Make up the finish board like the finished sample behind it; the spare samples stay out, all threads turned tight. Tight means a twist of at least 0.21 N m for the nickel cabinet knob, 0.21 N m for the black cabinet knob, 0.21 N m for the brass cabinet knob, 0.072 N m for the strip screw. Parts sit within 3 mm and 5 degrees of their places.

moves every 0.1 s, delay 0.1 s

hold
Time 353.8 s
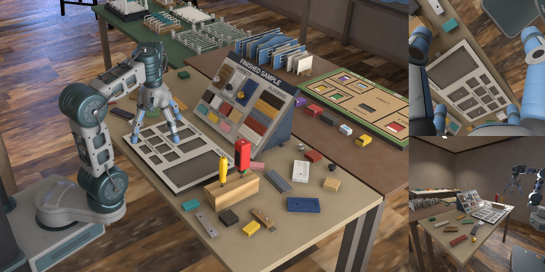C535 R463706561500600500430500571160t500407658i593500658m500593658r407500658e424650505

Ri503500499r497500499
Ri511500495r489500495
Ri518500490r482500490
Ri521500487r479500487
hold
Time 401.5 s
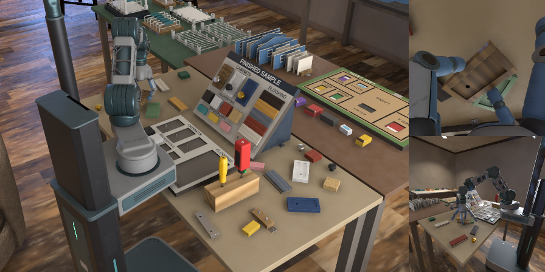C535 R430765712496600495590501456054t500464657i609500649m500537658r390500649e429663656

R523498453498515500500
R527498455499515500500
R529497456499515500500
R531497458499515500500
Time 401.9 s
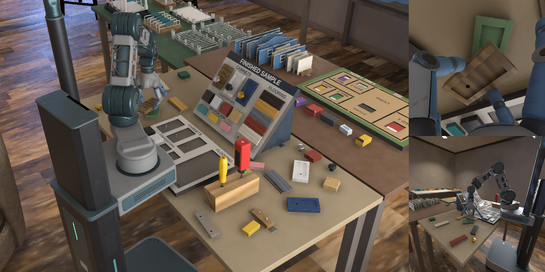C535 R440764692495600496577501437054t500464657i609500649m500537658r391500649e433653643

R533498461499514500500
R535498462498512500500
R535498463499511500500
R532501466499509500500
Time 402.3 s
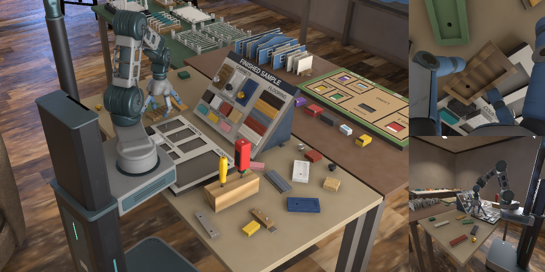C535 R454764676494600496563501423054t500464657i609500649m500537658r391500649e438648632

R527505472499507499500
R518506481499504499500
hold
R502500498
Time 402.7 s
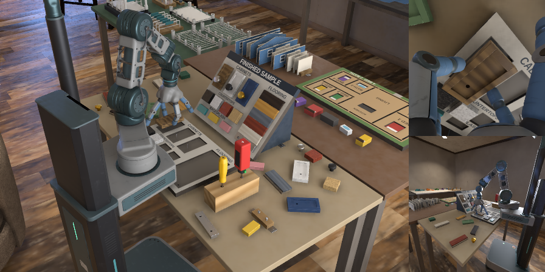C535 R464765665494600496556500417054t500464657i609500649m500537658r391500649e443646627

R500500500
hold
R500503500500500501500
R500508500
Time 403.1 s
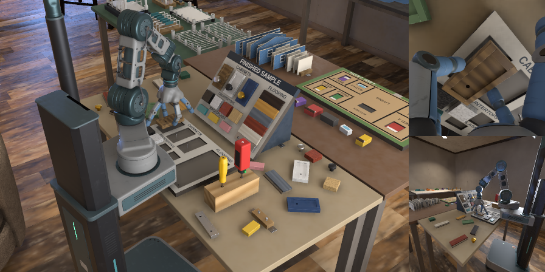C535 R464766665494600496556500417054t500464657i609500649m500537658r391500649e443646627

R500510500501500502500
R500508500502500504500
R500506500502500504500
R500505500
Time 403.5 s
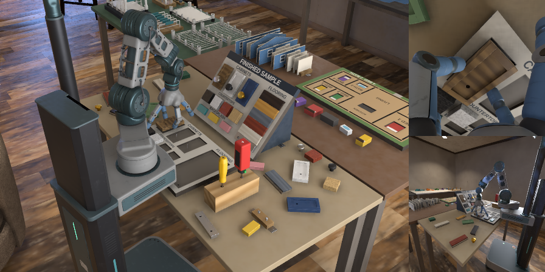C535 R464769665490599498556504417054t500464657i609500649m500537658r391500649e446647630

R500503500
R502501499
R502502499499500499500
R500504500498501496500
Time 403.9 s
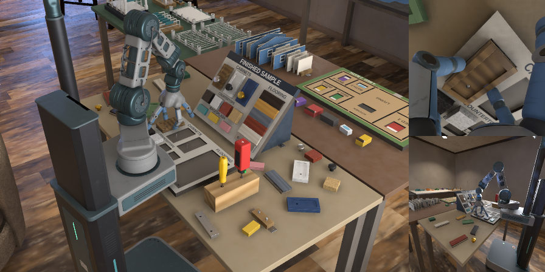C535 R465770665489599498556504418054t500464657i609500649m500537658r391500649e448648631

R499504501498500495500
hold
hold
hold
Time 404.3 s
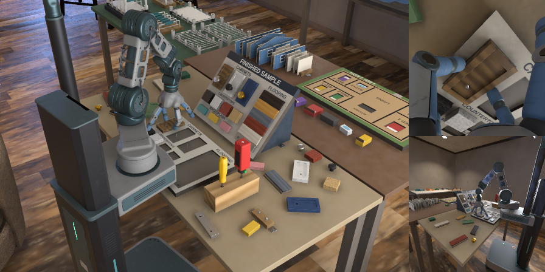C535 R464771665494600496557500418054t500463657i609500649m500537657r391500649e446648632

Rt500501500m500497499
Rt500500499m500501500
Rt500498500m500502500
Rt500497500m500503500
R500501500
hold
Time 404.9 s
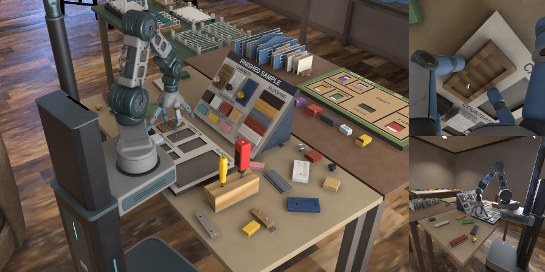C535 R464771665494600496557500418057t500462657i609500649m500538657r391500649e446648632

hold
Rm500503501
R500497500t500498501
R500492500
R500485500t500499500i505500497r495500497
R500479499i510500493r491500493
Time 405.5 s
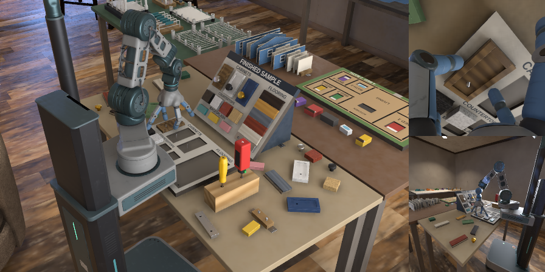C535 R464769665494600496557500418062t500459658i609500649m500541658r390500649e445647631

R500481500i511500492r489500492
Ri509500492r491500492
R501498500i506500495
Ri504500496r496500497
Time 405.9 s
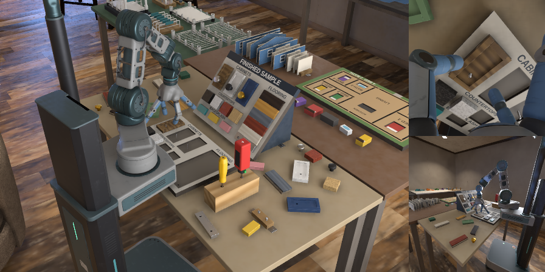C535 R464763665494600496557500418062t500460657i621500641m500541658r379500641e442645626

hold
R503494497500499500500t500488501m500512500
R509483492500497500500t500476501m500524500r499500499
R522480481500493499500t500474500m500527500
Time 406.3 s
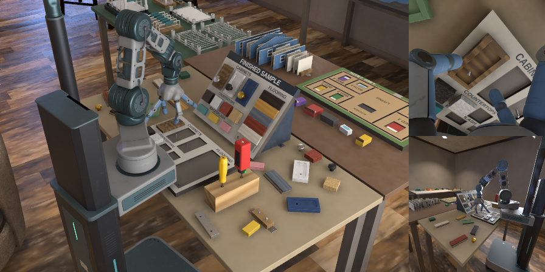C535 R465761664494600496558500418073t500454658i624500638m500546658r377500639e442645625

R536486468500487499500e501496482
R545494460500481500500m500510499e504499489
R547498457501478500500e507500495
R547500457501475499500t500499500e513500496
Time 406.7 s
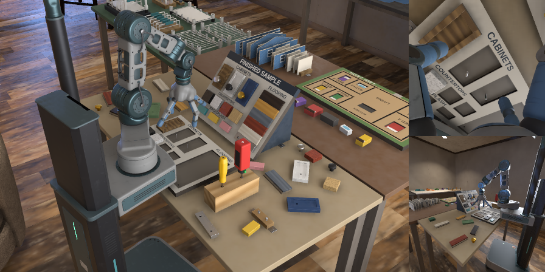C535 R481756651495600496574501433118t500432657i624500638m500568658r376500638e442644618

R547500457500473499500e518501497
R548501457500471499500
R547500457500470499500
R548500456501469499500
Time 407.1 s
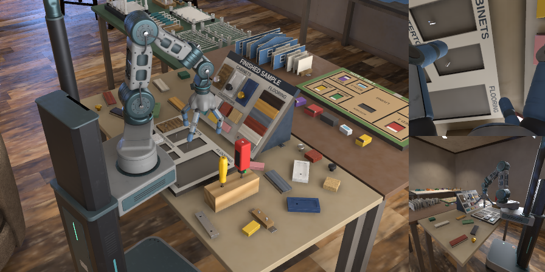C535 R501756633498600497595501468119t500431657i624500638m500569657r376500638e450644616

R548500457501468499500
R548500457501467499500
R547500457501466500500
R548500458501466500500
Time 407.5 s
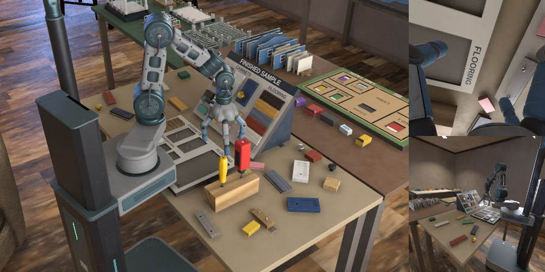C535 R522756614500600498599500515119t500431657i624500638m500569657r376500638e464644612

R549500459501466500500
R551500462501467500500
R553500466501469500500
R557501473501470500500
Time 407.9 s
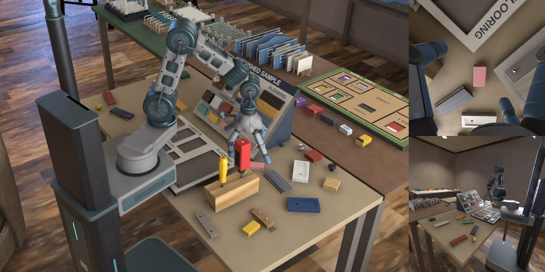C535 R543756597499600500580500560119t500431657i624500638m500569657r376500638e484647605

R560501481501471500500
R562501489500473500500
R563501495500475500500
R563505499501477500500
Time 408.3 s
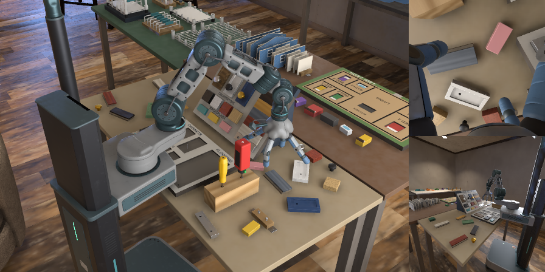C535 R569756590497600501548501588119t500431657i624500638m500569657r376500638e506654597

R561512501501480500500
R548522502500486499500
R526531502500492498500
R509528502
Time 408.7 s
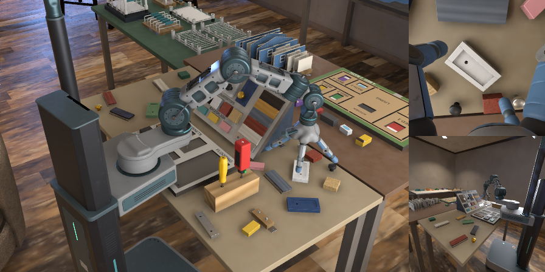C535 R592763590496600500524501597119t500431657i624500638m500569657r376500638e527667592

R502514501
R500503501500500499500
hold
hold
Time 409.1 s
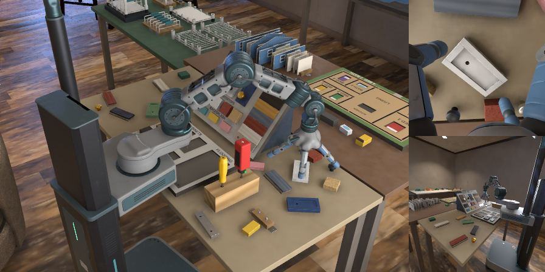C535 R593769590497600501522500597119t500431657i624500638m500569657r376500638e530671592

hold
R500506499e501506502
R500512499
R499514500
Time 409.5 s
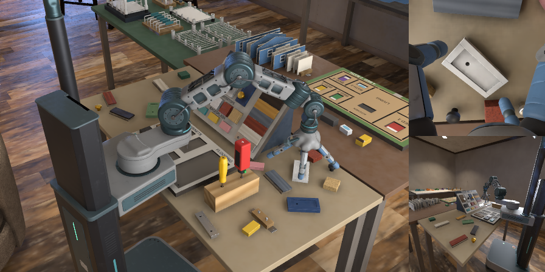C535 R593770590497600501523500597119t500431657i624500638m500569657r376500638e530672592

R500512500
R500509500
R500507500
hold
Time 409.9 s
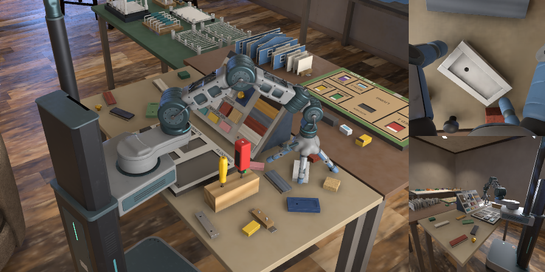C535 R593775590497600501523500597119t500431657i624500638m500569657r376500638e532674593

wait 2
Rt500506500m500494500
Rt500502500m500497500
Rt500504500i498500502m500493500r502500502
Rt500505500i500500499m500495500r500500499
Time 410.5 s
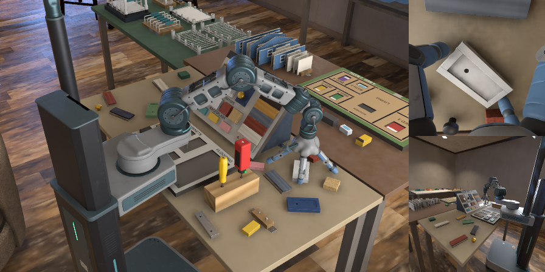C535 R593776590497600501523500597112t500435657i624500638m500566657r376500639e532675593

Rm500495500
Rt500501500i501500499m500499500
Rt500502500i499500500m500494500r501500500
Rt500503500i496500503m500493500r504500503
R500499500t500504500i493500506r506500505
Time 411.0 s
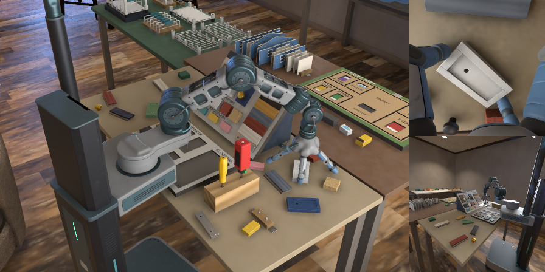C535 R593776590497600501523500597107t500437657i623500639m500563657r377500639e532675593

R500494500m500493500r506500505
R499486500i495500504r505500504
R496472500i493500505r506500505
R490460501500501501500i493500505r506500504
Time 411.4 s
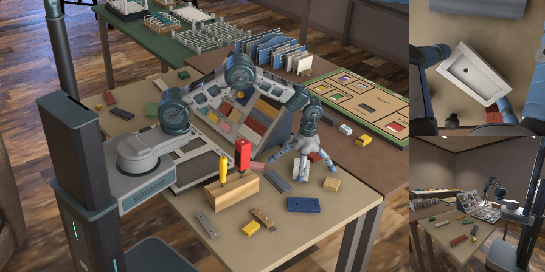C535 R592772590497600501523500597106t500437657i616500644m500562657r383500644e531673593

R474462504500504501500i494500504r506500504
R458473506500506500500
R448485507500506500500
R445493507500507501500
